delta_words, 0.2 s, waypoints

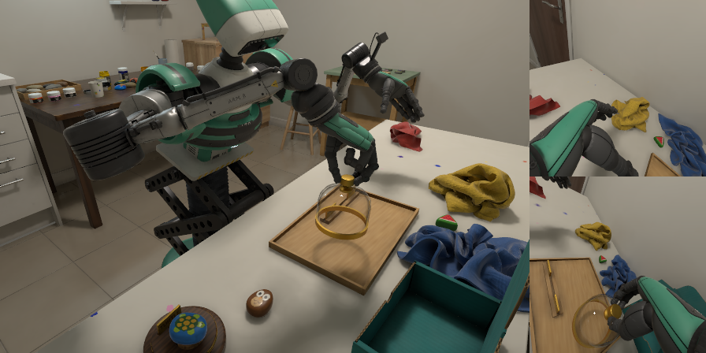R 160 294 562, 1 100 -1, 100 -1 -2, 19, tips 15 31 124, 24 64 126, 6 65 125, -10 42 56, -22 42 51. L 383 262 891, 5 64 -77, -96 -18 -20, 96, tips 15 12 123, 21 -106 124, 4 -106 125, -13 -107 122, -28 -104 102. Base. Camera 469, 0 46 89, 100 0 0

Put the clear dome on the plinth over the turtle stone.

R left 40 up 10 near 34 ccw 9 tipleft 1 close 15t501518495i498491498m501491497r500500500l500500500 L right 0 tipaway 0 B500500500
